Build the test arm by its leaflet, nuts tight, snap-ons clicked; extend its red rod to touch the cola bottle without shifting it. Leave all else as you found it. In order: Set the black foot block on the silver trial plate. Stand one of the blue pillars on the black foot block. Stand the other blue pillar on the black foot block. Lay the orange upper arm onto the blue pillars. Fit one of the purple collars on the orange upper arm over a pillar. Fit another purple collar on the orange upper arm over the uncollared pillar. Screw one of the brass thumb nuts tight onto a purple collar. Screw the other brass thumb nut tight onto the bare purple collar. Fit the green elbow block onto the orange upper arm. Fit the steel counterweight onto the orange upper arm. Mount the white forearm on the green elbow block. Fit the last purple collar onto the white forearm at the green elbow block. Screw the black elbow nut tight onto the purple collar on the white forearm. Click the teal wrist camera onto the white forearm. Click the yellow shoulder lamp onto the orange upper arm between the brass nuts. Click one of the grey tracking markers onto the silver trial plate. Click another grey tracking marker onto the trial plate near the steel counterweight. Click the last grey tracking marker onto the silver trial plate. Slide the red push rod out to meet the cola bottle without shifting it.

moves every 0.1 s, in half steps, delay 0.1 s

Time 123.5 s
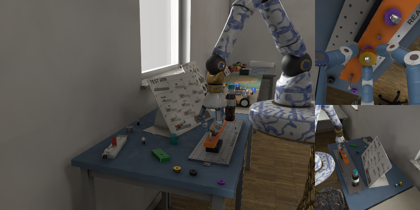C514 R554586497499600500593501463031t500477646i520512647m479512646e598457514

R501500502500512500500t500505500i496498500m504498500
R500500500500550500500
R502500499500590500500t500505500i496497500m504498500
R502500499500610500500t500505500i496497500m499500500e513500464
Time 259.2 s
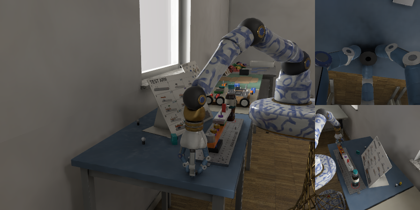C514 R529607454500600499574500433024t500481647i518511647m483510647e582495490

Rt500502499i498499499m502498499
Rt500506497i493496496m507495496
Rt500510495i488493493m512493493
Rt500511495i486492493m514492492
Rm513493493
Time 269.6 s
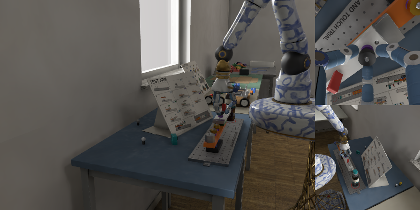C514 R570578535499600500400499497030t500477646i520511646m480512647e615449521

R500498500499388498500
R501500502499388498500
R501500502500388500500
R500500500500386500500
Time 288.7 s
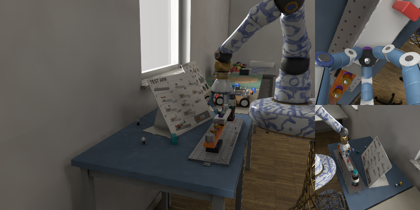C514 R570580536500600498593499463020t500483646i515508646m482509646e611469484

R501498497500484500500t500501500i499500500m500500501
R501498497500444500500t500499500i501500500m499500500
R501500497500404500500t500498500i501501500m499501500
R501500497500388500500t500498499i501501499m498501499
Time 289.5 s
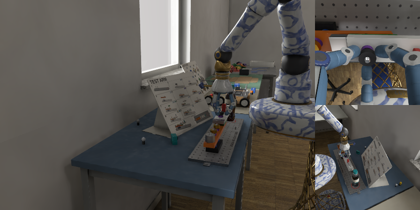C514 R570580535500600498571501571028t500479646i518511646m479511646e612459497

R502500499500386500500t500499500m501500500
R500500500500388500500t500498501i501501501
R500498500500386500500m501501500
R502498499500386500500
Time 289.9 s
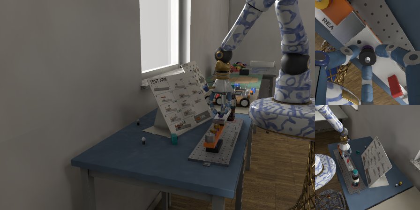C514 R570579535500600499480501598030t500477647i520511647m479511647e613453510

R502500499500386500500e503488535
R501500502500388500500
R501498502500388500500
R500498500500386500500
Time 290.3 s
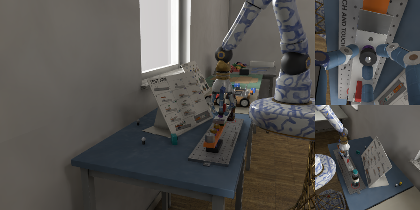C514 R570579535500600499412500548030t500477647i520512647m480512647e614450518

R500500500500386500500
R501500502500388500500e499496523
R501500502500386500500
R500500500500386500500
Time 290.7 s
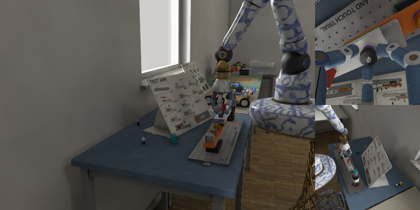C514 R570579536499600499407499464030t500477647i520512647m480512647e614449524

R500500500500386500500
R500498500500388500500
R501498502500388500500e501498516
R499500503500386500500
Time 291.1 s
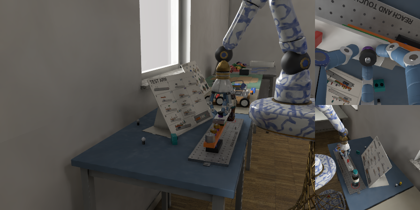C514 R570579536499600500458499409030t500477647i520512647m480512647e614448528

R500500500500386500500
R500500500500386500500
R500500500500394500500
R498500501500436500500
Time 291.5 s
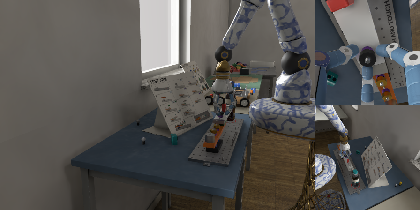C514 R570579536499600500542500409030t500477647i520512647m480512647e614448533

R500500500500478500500
hold
hold
R500498500500504500500t500503500i497498500m502498500
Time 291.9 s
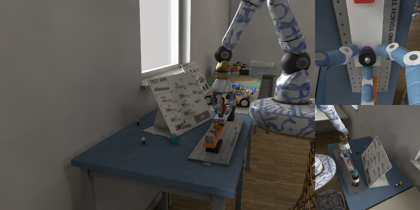C514 R570579536499600500558500419030t500477647i520512647m480512647e614448534

R500498500500512500500t500506500i495497500m504497500
R500500500500550500500m504497500
R501500502500592500500t500506500i495497500m505498500
R500500500500610500500t500501499i498499499m502499499e502500474
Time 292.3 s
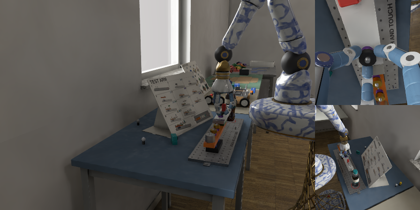C514 R570579536499600500524500403023t500482647i517509648m482511647e614448533

R500500500500614500500t500512494i484492491m515490491
R500500500500616500500t500522487i471485480m527482481
R500500500500618500500t500529482i464481471m534478472
R500498500500618500500m532478473
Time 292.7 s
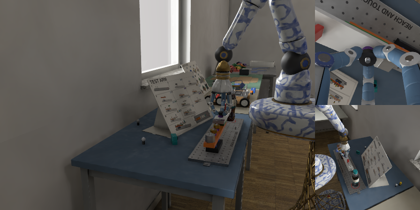C514 R570579536499600499449499414019t500483646i516509646m485511646e614449528

R500498500500616500500t500527483m531477474
R500498500500616500500e501504472
R500498500500612500500
R501498502500592500500
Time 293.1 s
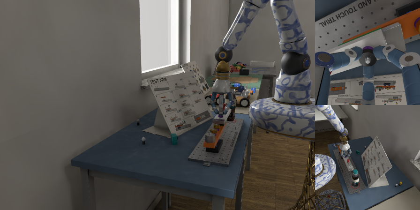C514 R570579535499600500401499485019t500484646i515509646m485511646e614449523

R501498502500570500500
R501498502500560500500
R501498502500558500500
R501498502500558500500e499504479
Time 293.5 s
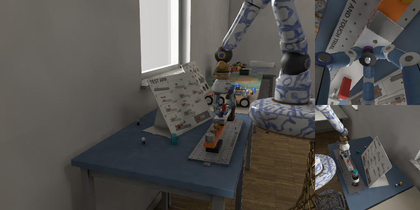C514 R570579535500600499408500539019t500484646i515509646m485511646e614450519

R501498502500558500500m530476474
R500498500500558500500
R501498502500558500500
R501498502500558500500
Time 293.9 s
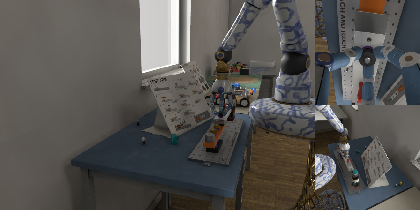C514 R570580535500600499438501579019t500483646i515509646m485510646e613452514

R503498501500560500500
R503498501500560500500
R500498500500558500500
R500498500500558500500e502508474
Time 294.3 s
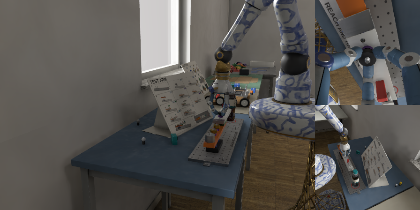C514 R570580535500600499474501597019t500483646i515509646m485510646e613452511

R500498500500558500500
R500498500500558500500
R500498500500558500500i467480473m530476474
R500498500500560500500
